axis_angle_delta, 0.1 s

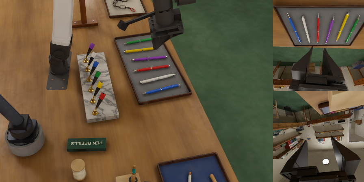R 362 -298 107, 97 2 -24, -3 100 -4, 75. L 389 292 126, 22 7 -97, -3 100 6, 34. Camera 255 -494 765, 7 67 -74, 100 -6 5

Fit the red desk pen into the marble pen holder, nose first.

left position: 0.1 -0.2 -2.5; rotation: -0.14 0.92 0.35 13.0
